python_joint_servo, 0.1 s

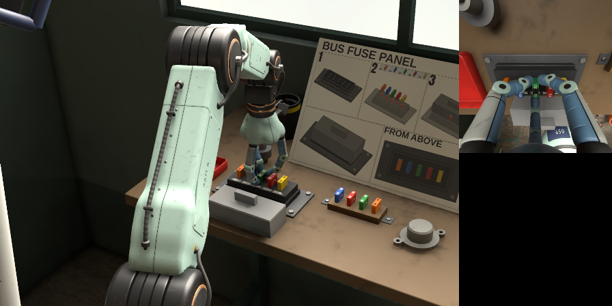R joints 6 31 79 1 58 136, 555 -57 54, 0 0 -100, -79 -61 0, 24, tips 0 -12 147, 12 5 148, -30 17 147. Torso joints 158. Base. Camera -704 -264 866, 84 19 -51, 18 -98 -6
arm.servo_j([0.100, 0.545, 1.383, 0.021, 1.018, 2.378])
arm.gripper.move(0.024)
arm.move_thumb(0.000, -0.012, 0.147)
arm.move_index(0.012, 0.005, 0.148)
arm.move_middle(-0.030, 0.017, 0.147)
torso.move(0.158)
base.move(0.000, 0.000, 0.000)

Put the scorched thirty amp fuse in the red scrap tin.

arm.servo_j([0.099, 0.544, 1.388, 0.021, 1.017, 2.378])
arm.gripper.move(0.004)
arm.move_thumb(0.000, 0.000, 0.140)
arm.move_index(-0.007, -0.004, 0.136)
arm.move_middle(-0.013, 0.007, 0.140)
